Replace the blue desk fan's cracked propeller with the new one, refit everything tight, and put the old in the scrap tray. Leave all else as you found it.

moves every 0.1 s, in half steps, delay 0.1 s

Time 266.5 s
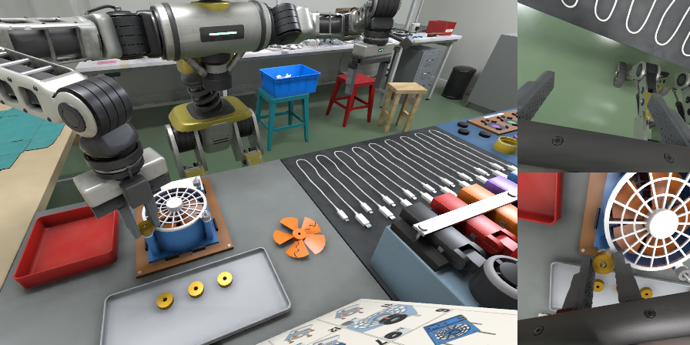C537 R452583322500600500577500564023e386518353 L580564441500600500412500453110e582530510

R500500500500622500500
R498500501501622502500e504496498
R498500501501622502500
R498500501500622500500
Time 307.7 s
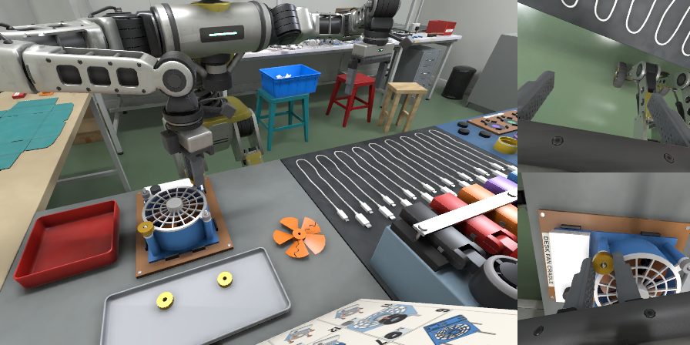C537 R467583356500600500563500422022e395522348 L580564441500600500412500453110e582530510

R500500500500488500515
R500500500500470500509e500490500
R500500500500434500500
R500500500500398500500
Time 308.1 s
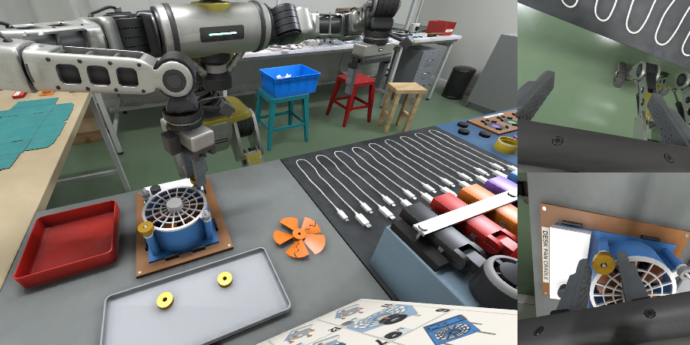C537 R466583356500600500574500433031e395521348 L580564441500600500412500453110e582530510

R500502500501382502500
R500500500500378500500
R500500500500378500500e500496500
R500500500500378500500
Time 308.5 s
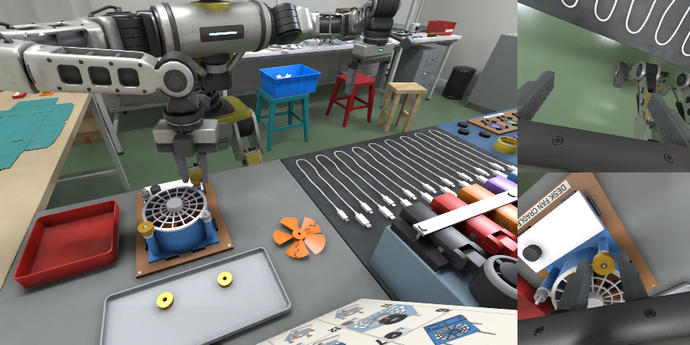C537 R467584356500600500599500513031e395521348 L580564441500600500412500453110e582530510

R500500500500378500500
R500500500502380499500
R500500500502380499500e498494501
R500500500500378500500
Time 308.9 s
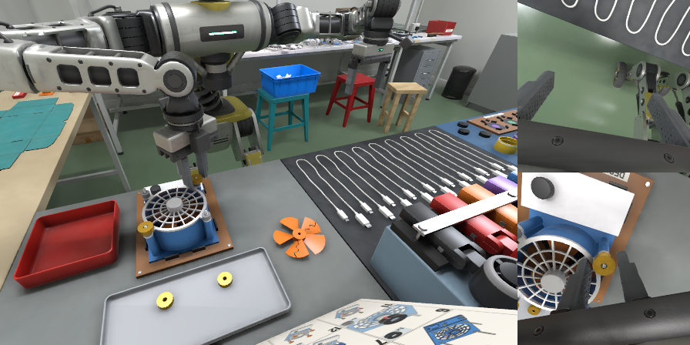C537 R467584356500600500552500585031e395521348 L580564441500600500412500453110e582530510

R500498500500378500500
R500500500500378500500
R500500500500378500500
R500500500500378500500e500498500
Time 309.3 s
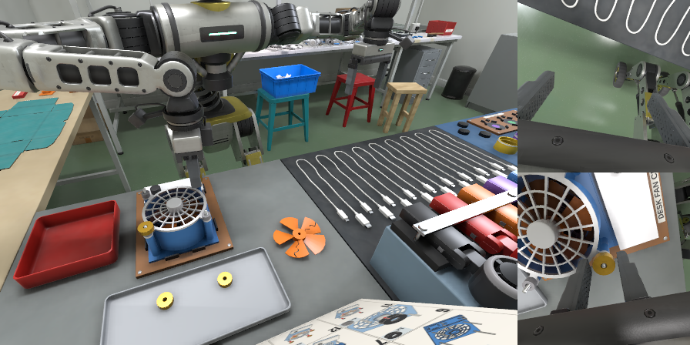C537 R466584356500600500466500594031e395521348 L580564441500600500412500453110e582530510

R500500500502378499500
R500500500503378501500
R500500500501380502500e502494499
R500500500500380500500
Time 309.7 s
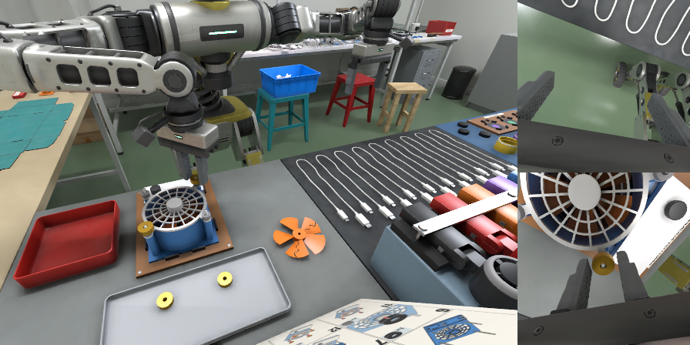C537 R467584356500600500402500521031e395520348 L580565441500600500412500453110e582530510

R500500500500378500500
R500500500502378499500
R500500500502378499500e500500500
R500500500500378500500
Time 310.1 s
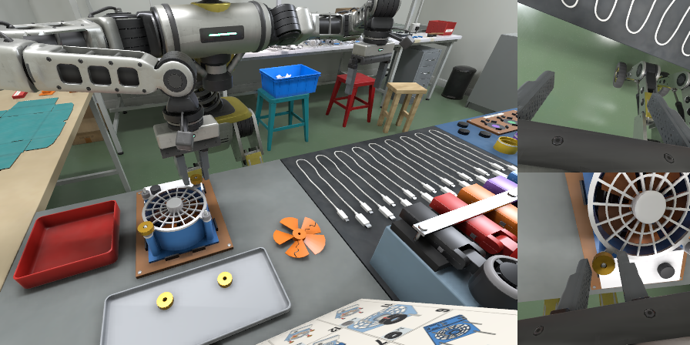C537 R467584356500600500416500446031e395521348 L580564441500600500412500453110e582530510

R500500500500378500500
R500502500500386500500e504498500
R500500500500428500500
hold
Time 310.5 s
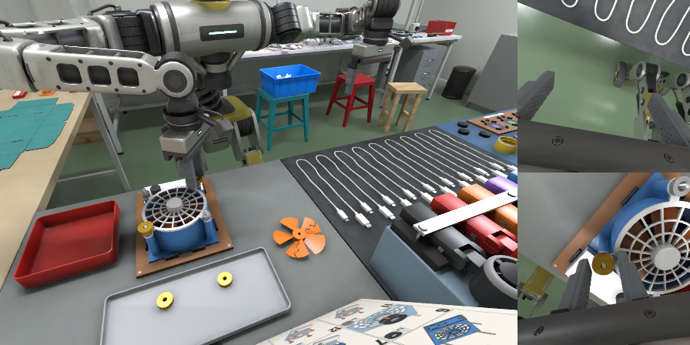C537 R467584356500600500487500401031e395520348 L580565441500600500412500453110e582530511

hold
hold
R500500500500512500469
R500500500500530500500
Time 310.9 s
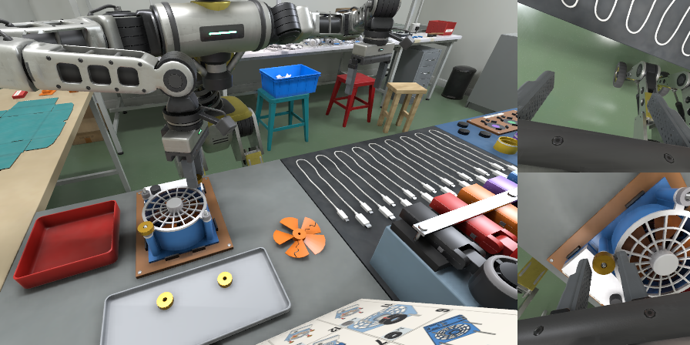C537 R467584356500600500487500401030e395520348 L580564441500600500412500453110e582530511

R500500500500566500500
R500500500500600500500
R500500500500618500500e500498500
R500500500500622500500
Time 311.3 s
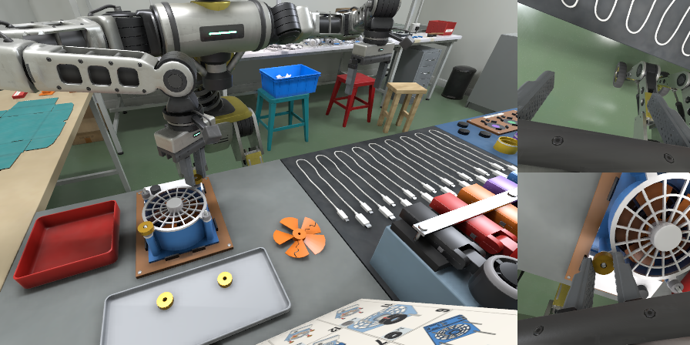C537 R467584356500600500437500423022e395521348 L580564441500600500412500453110e582530511

R500500500498622501500
R499500498498622501500
R499500498500622500500e503496501
R499500498500622500500
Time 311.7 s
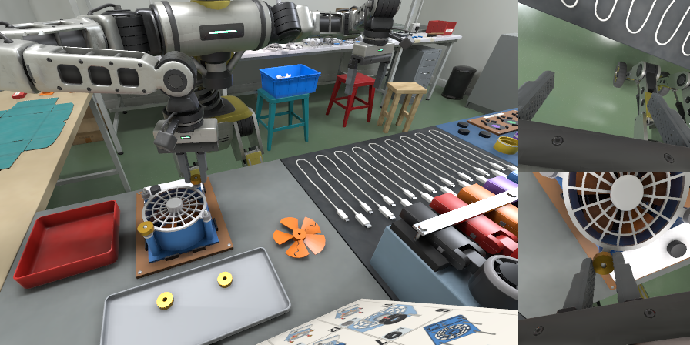C537 R467584356500600500401500513022e395521348 L580565441500600500412500453110e582530511

R500500500498622501500
R500500500498622501500
R500500500500620500500e500498500
R500500500500622500500
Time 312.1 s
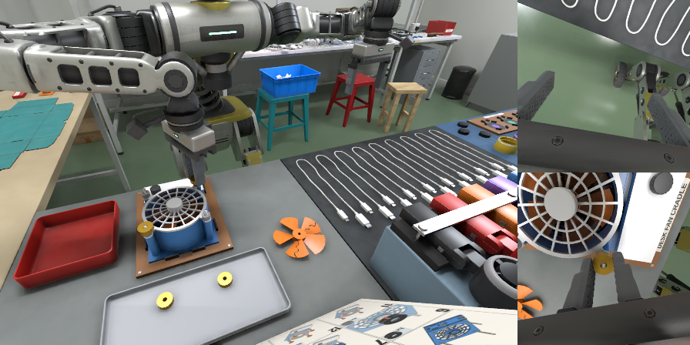C537 R467584356500600500439500579022e395521348 L580564441500600500412500453110e582530511

R500500500498622501500
R498500501498622501500e500496500
R498500501498622501500
R498500501498622501500
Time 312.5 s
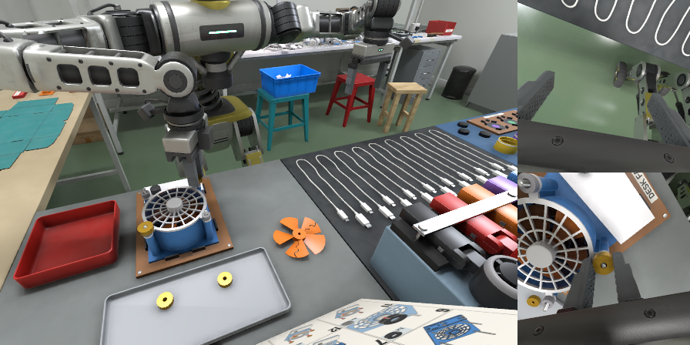C537 R467584356500600500523500597022e395521348 L580564441500600500412500453110e582529511

R498500501498620501500
R498500501498620501500e500498500
R498500501500622500500
R500500500501622502500
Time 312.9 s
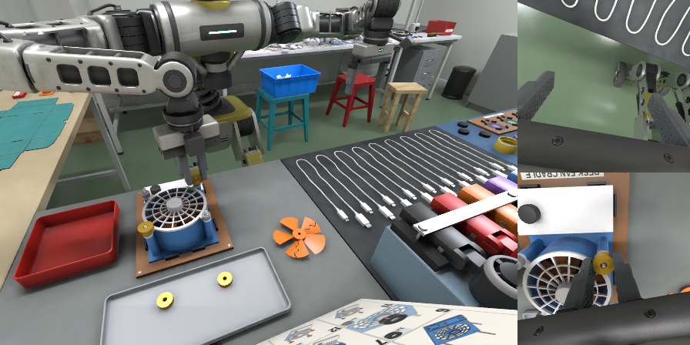C537 R467584356500600500590500543022e395521348 L580565441500600500412500453110e582529511

R500500500501622502500
R500500500500622500500e504496500
R500500500498622501500
R500500500498614501500
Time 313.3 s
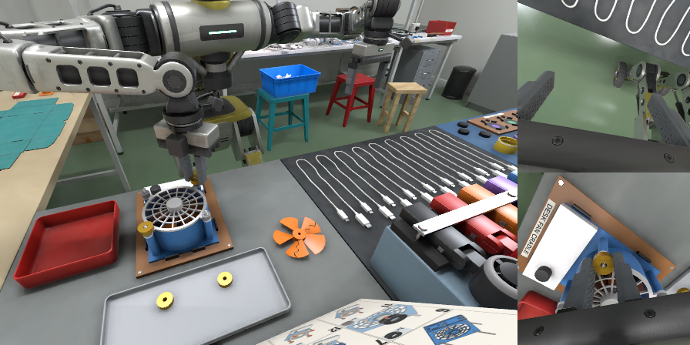C537 R467584356500600500590500456022e395521348 L580564441500600500412500453110e582529511

R500500500500572500500
R500500500500528500500
hold
hold
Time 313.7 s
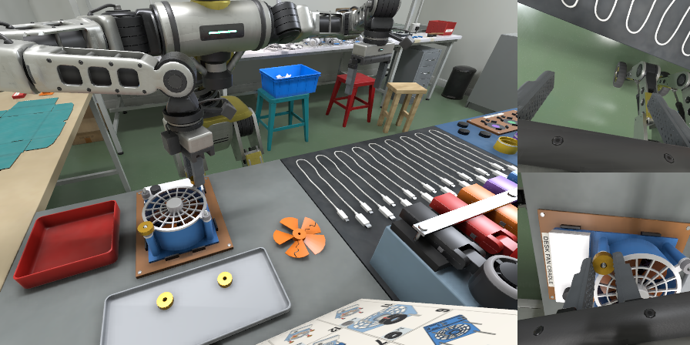C537 R467584356500600500563500422022e395521348 L580564441500600500412500453110e582529511

R500500500500488500515
R500500500500470500509
R500500500500434500500
R500500500500398500500e498494501
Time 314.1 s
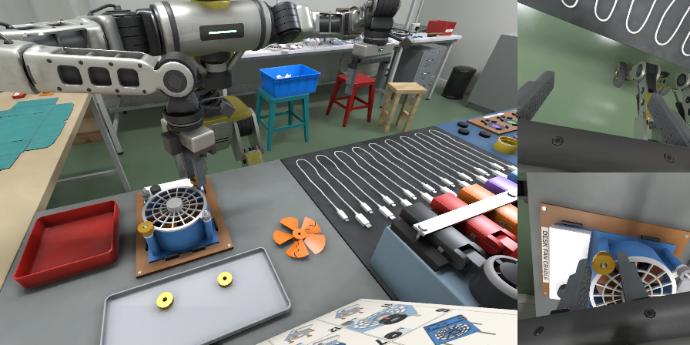C537 R467584356500600500574500433031e395522348 L580564441500600500412500453110e582529511

R500500500500382500500
R500500500500378500500
R500500500503378501500
R500500500501378502500e504496498
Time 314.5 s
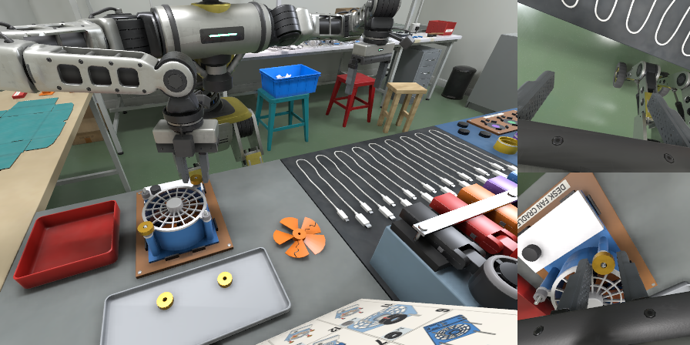C537 R466584356500600500597500524031e395522348 L580564441500600500412500453110e582531510

R500500500500378500500
R500500500502380499500
R500500500502380499500e498496501
R500500500500378500500
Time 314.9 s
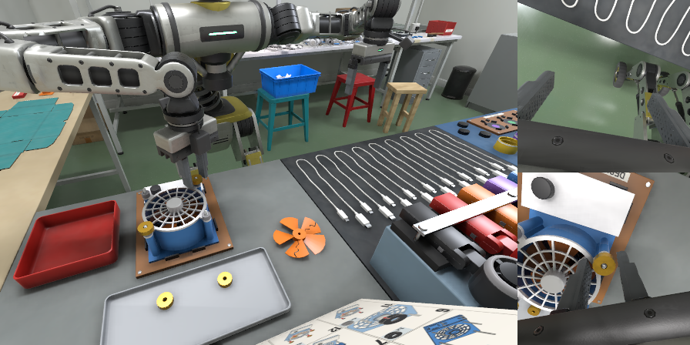C537 R466584356500600500552500585031e395521348 L580565441500600500412500453110e582530510

R500500500500378500500
R500500500502378499500
R500500500502378499500e498500501
R500500500500378500500
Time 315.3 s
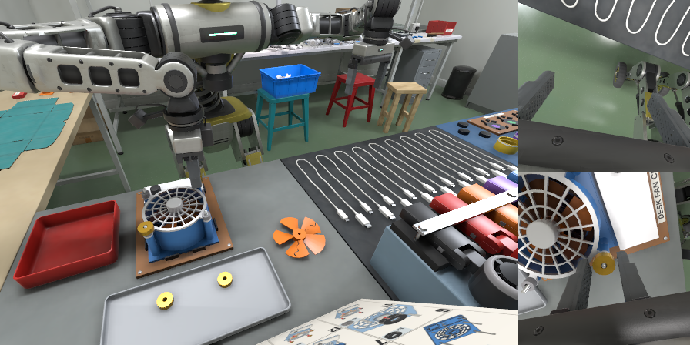C537 R467584356500600500466500594031e395521348 L580564441500600500412500453110e582530510

R500500500500378500500
R500500500502380499500e498494501
R500500500502380499500
R500500500500378500500
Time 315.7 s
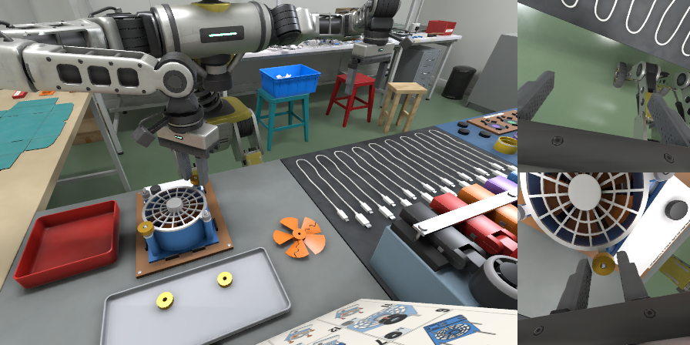C537 R467584356500600500405500532031e395521348 L580564441500600500412500453110e582531510

R500500500500378500500
R500500500500378500500e500500500
R500500500500378500500
R500500500500378500500
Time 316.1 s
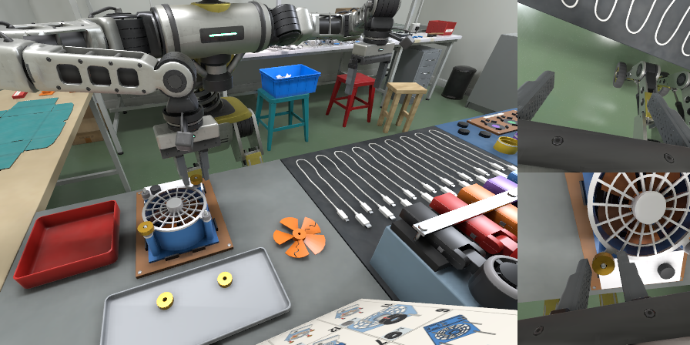C537 R467584356500600500416500446031e395521348 L580564441500600500412500453110e582531510

R500500500501380502500e504498498
R500500500501388502500
R500500500500428500500
R500500500500472500500
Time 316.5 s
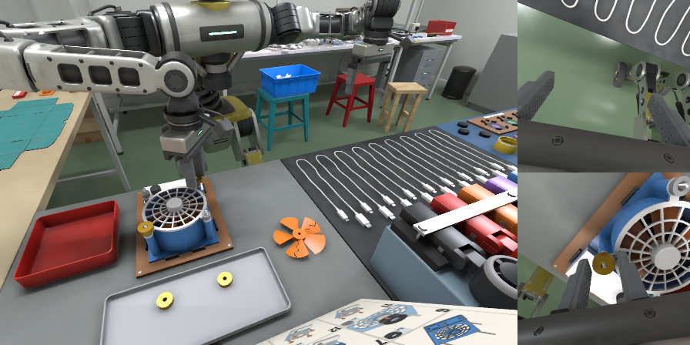C537 R467584356500600500483500401031e396521348 L580564441500600500412500453110e582530510

R500500500
hold
R500500500500502500469
R500500500500512500500
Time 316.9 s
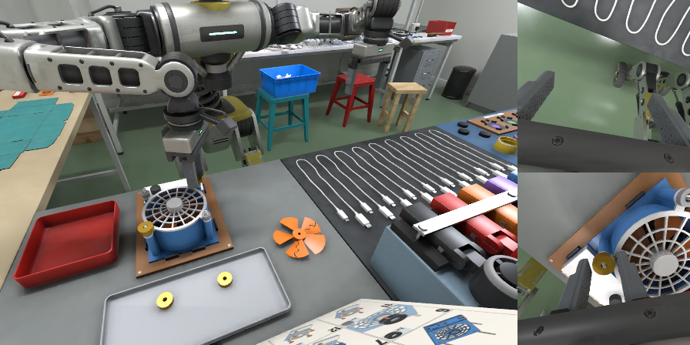C537 R467584356500600500488500401023e396521348 L580564441500600500412500453110e582530510

R500500500500530500500
R500500500500564500500e500494500
R500500500500598500500
R500500500500614500500
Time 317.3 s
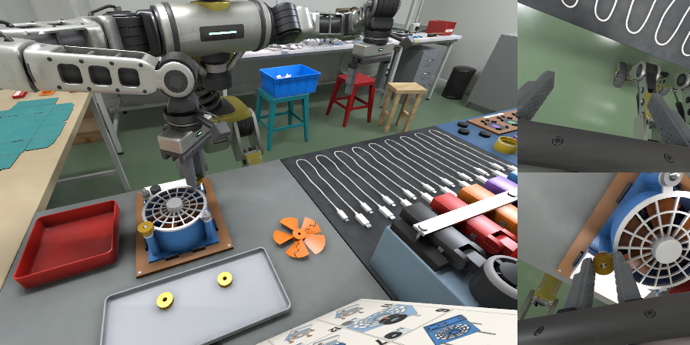C537 R467584356500600500456500410022e396521348 L580564441500600500412500453110e582530510

R500500500498616501500
R500500500498616501500e496498500
R500500500498618501500
R500500500498618501500
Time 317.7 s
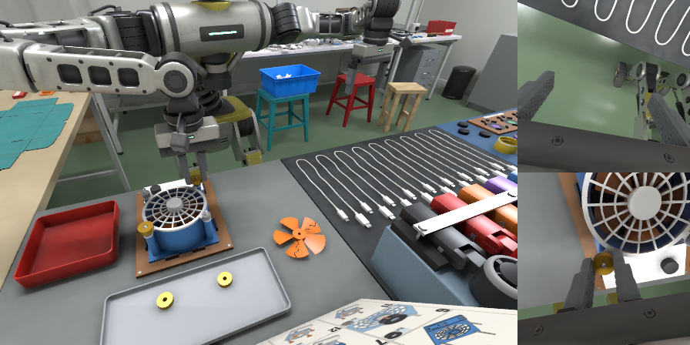C537 R467584356500600500403500474022e395521348 L580565441500600500412500453110e582530511

R500500500500616500500
R500500500500616500500e500496500
R500500500500618500500
R500500500498618501500
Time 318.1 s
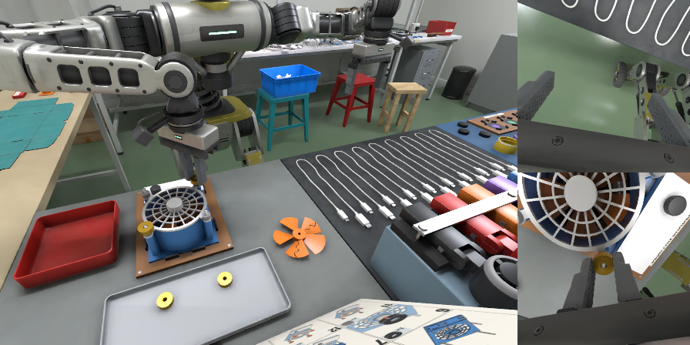C537 R467584356500600500417500556022e395521348 L580564441500600500412500453110e582530510

R500500500498618501500
R500500500498618501500e500496500
R500500500498618501500
R500500500498618501500
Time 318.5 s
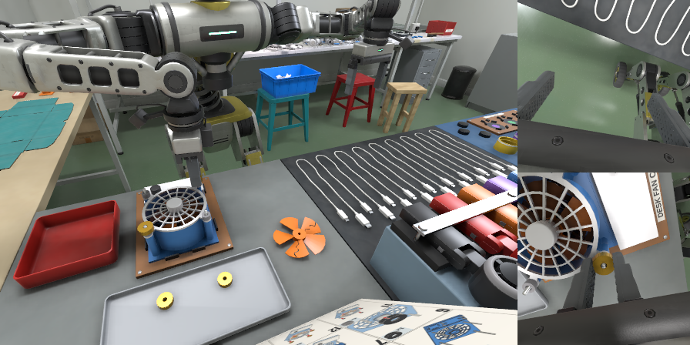C537 R467584356500600500489500599022e395521348 L580565441500600500412500453110e582530511

R500500500498618501500
R500500500498618501500e500494500
R500500500498616501500
R500500500498602501500
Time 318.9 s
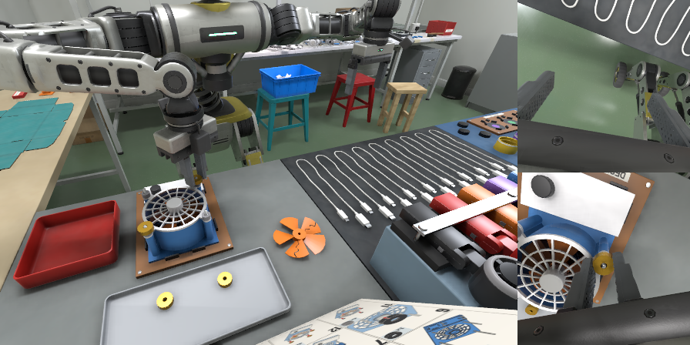C537 R467584356500600500568500573022e395521348 L580564441500600500412500453110e582530510

R500500500498586501500
R500500500498580501500
R499500498500580500500
R497500499500578500500
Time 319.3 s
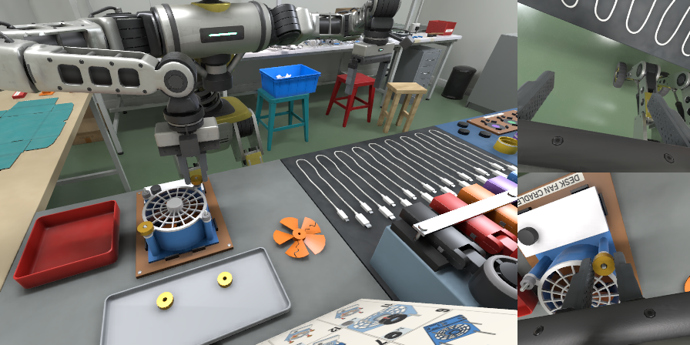C537 R467584356500600500598500519024e395521348 L580564441500600500412500453110e582531510

R497500499500578500500
R498500501500576500500e504494500
R497500499501572502500
R497500499499548503500
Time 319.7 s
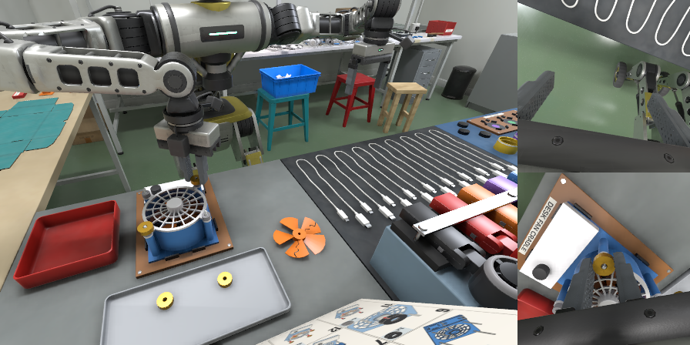C537 R467584356501600500594499465024e395521348 L580564441500600500412500453110e582530510

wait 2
R498500501500502500500
hold
R498500501500504500500
R500500500500514500500
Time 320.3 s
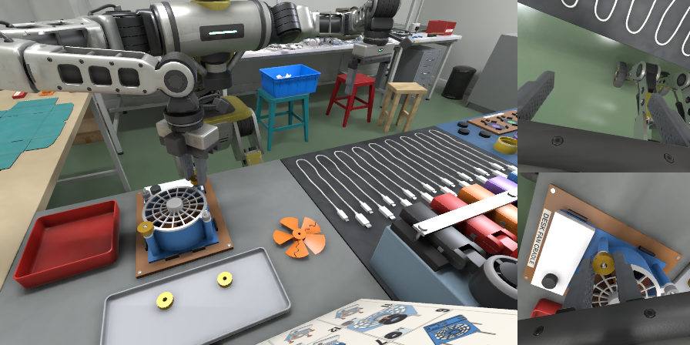C537 R467584356500600500588500452024e395521348 L580564441500600500412500453110e582530511

R500500500500524500500
R500500500500532500500
R498500501500538500500
R498500501500540500500
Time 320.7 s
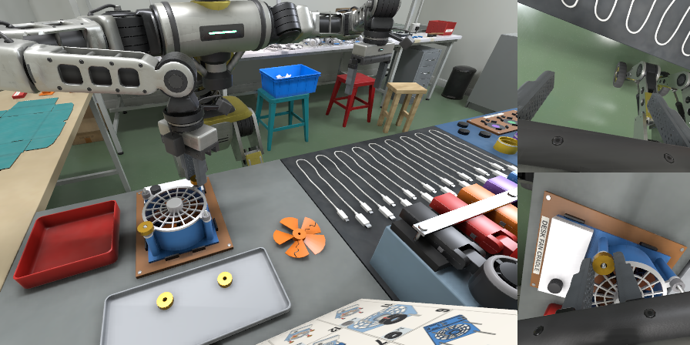C537 R467584356500600499580500440024e395521348 L580564441500600500412500453110e582530511

R498500501500536500500
R500500500500522500500
hold
hold
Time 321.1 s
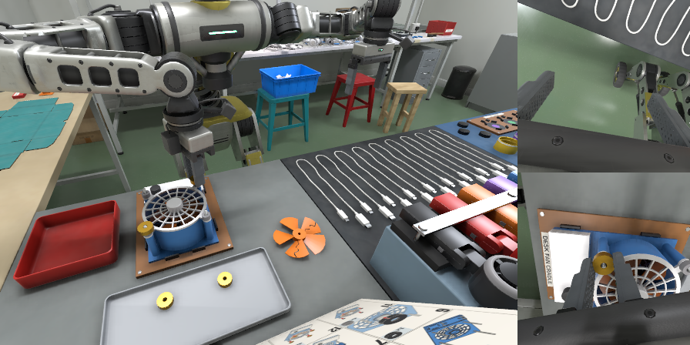C537 R467584356500600499563499423022e395522348 L580564441500600500412500453110e582530511

R500500500500514500500
R500500500500528500500
R500500500500546500500
R500500500500556500500e500494500
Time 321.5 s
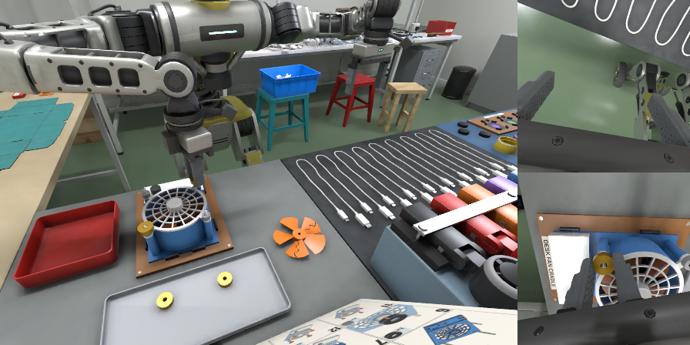C537 R467584356500600499556499417023e395522348 L580564441500600500412500453110e582530511

R498500501500540500500
hold
hold
R500500500
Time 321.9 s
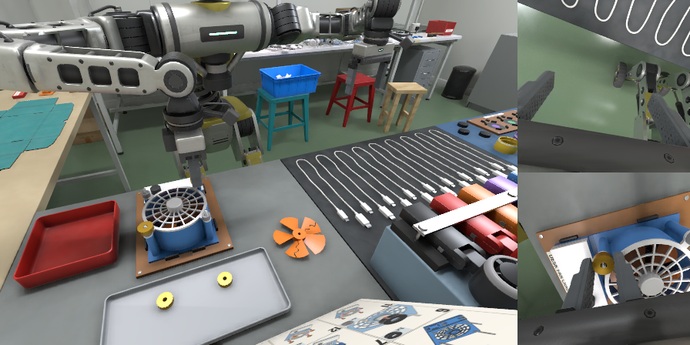C537 R467584356500600499533499406024e395521348 L580564441500600500412500453110e582530510

R500500500501502502515
R500500500503502501512
R500496500500496500500
R500480496500468500500
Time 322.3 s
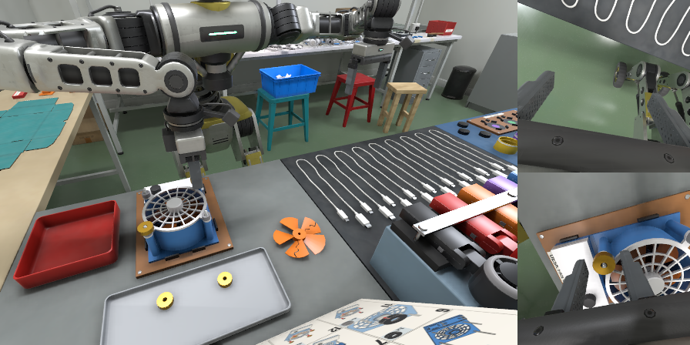C537 R467584356500600500532500405039e396521348 L580564441500600500412500453110e582530510

R499464487500438500500
R495466456502426499500
R494480424502424499500
R492492400500422500500
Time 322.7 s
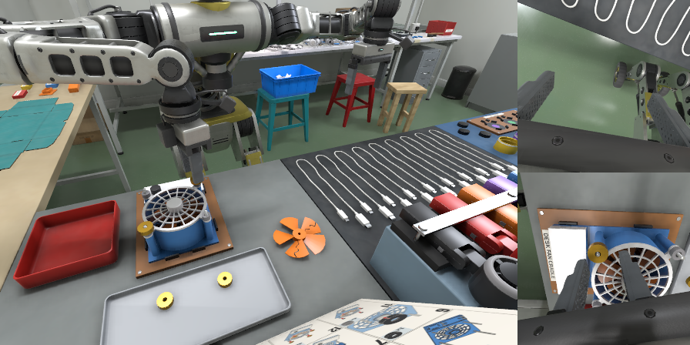C537 R466578352500600500564500424036e394519349 L580564441500600500412500453110e582530510

R490500390500422500500
R491506388500422500500e509502496
R491514388499420498500e523500492
R492526390499420498500
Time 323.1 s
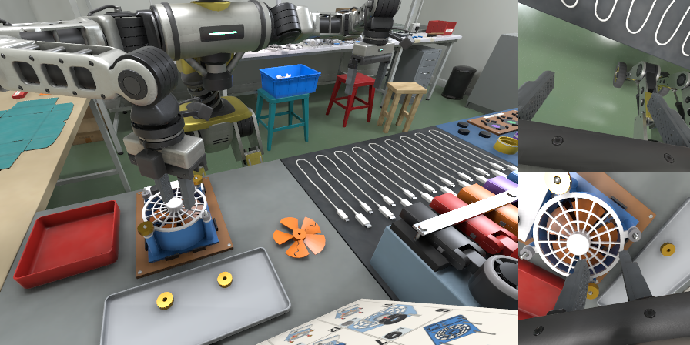C537 R464578329500600501595500470036e395520349 L580564441500600500412500453110e582530511

R493538391499422498500
R495556406497422499500
R495572426497422499500
R497570455498422501500
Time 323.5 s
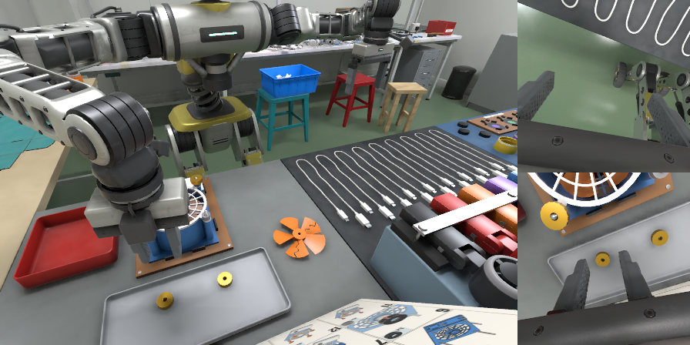C537 R462587305500600501594500534036e404525346 L580564441500600500412500453110e582530510

R499556478498426501500
R500532496497452499500
R500512500
hold
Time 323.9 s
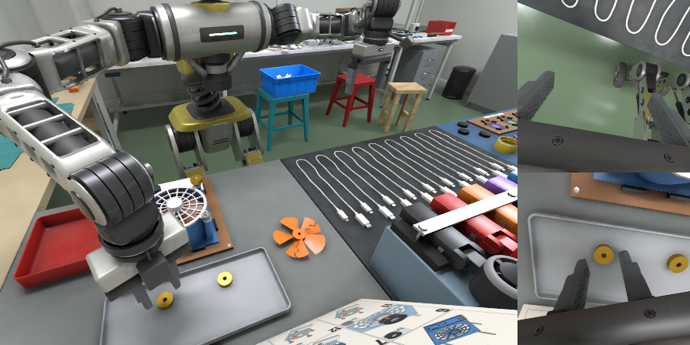C537 R462597301500600500572500570036e406529345 L580564441500600500412500453110e582530510

R502500499500500500500
hold
hold
R500510500
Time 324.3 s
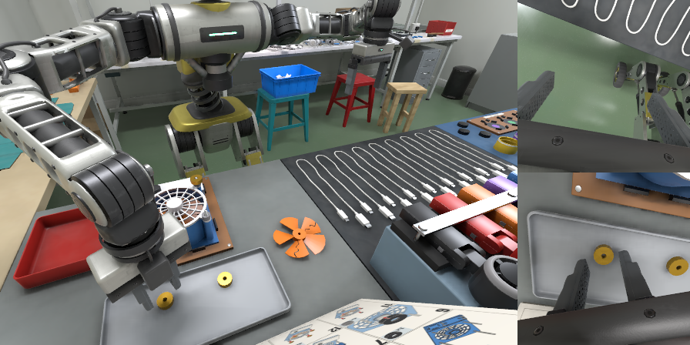C537 R462597301500600500571500570036e407529345 L580564441500600500412500453110e582530510

R500522500
R500530500
R500530500
R500520500
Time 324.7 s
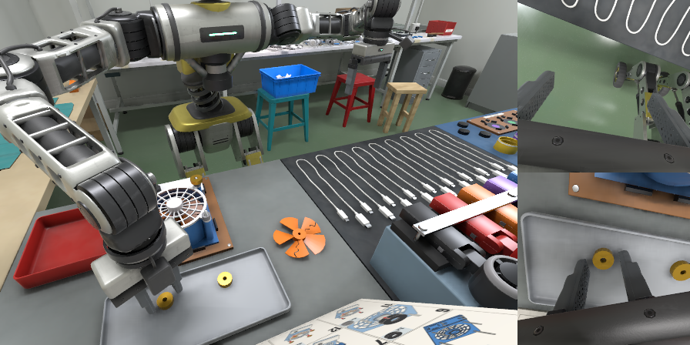C537 R462601301500600500571500570036e407531345 L580564441500600500412500453110e582530510

hold
hold
R500498500500500500464
hold
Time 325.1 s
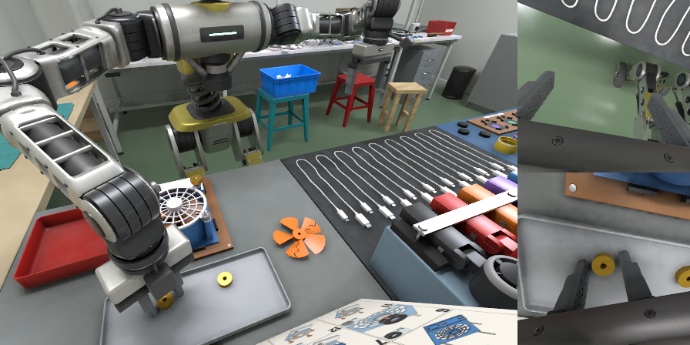C537 R462603301500600500571500570034e408532345 L580564441500600500412500453110e582530510

R500500500
hold
R500496500500498500500
R500476500500488500500
R499450503500470500500
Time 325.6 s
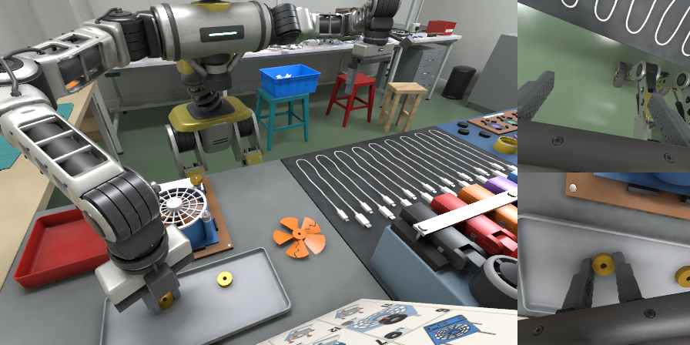C537 R462603301500600500570500571024e407531345 L580564441500600500412500453110e582530510

R497434508500436500500
R492428517500404500500
R487432530502390499500
R480438544502386499500e456468513
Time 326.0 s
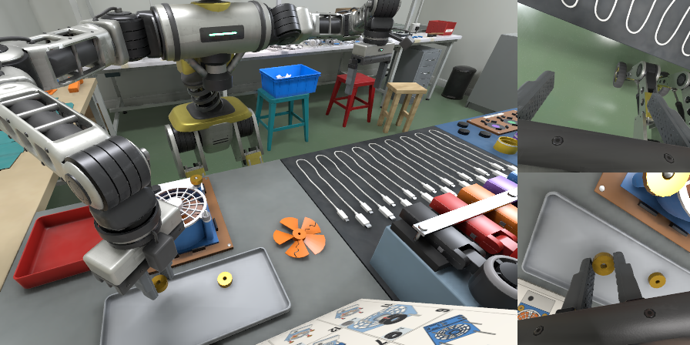C537 R461591303500600499534501594024e404526346 L580564441500600500412500453110e582530510

R475452555500386500500
R472462563501386502500
R470474569503386501500
R469480571503386501500
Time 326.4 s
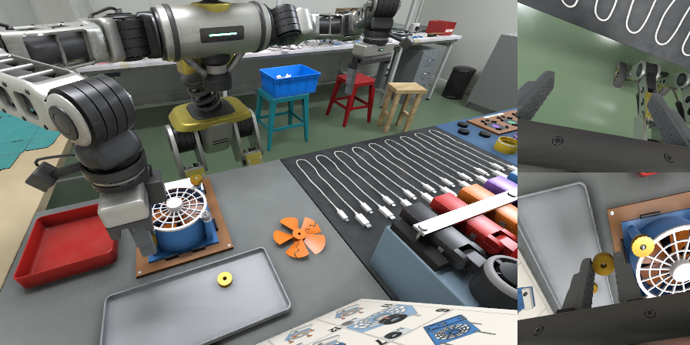C537 R456580314500600499453501588024e393521349 L580564441500600500412500453110e582531510

R468488574502386499500
R468492574502386499500e451494529
R468498574503386501500
R469502573501386502500
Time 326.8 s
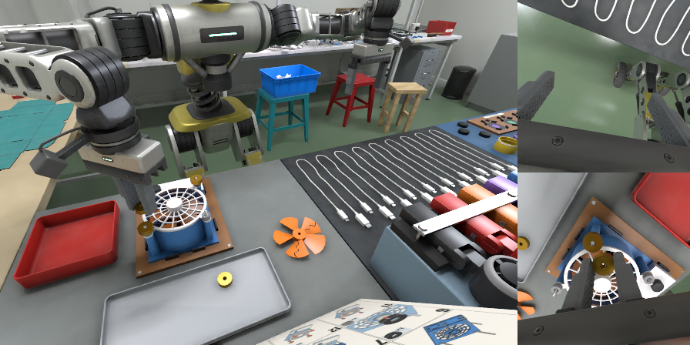C537 R450576329500600499403501523024e382521355 L580564441500600500412500453110e582531510

R471506568500384500500
R474510558502384499500
R481516541503386501500e477504517
R489518525501394502500e489500509
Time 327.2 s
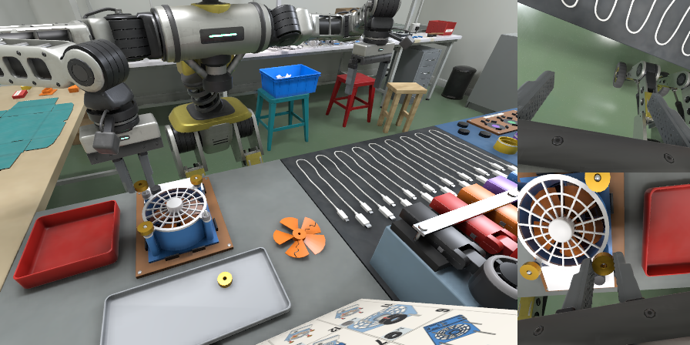C537 R443577344501600499419500442024e373523361 L580564441500600500412500453110e582531510

R496512511501434502500
R499504503500476500500
hold
R500500500
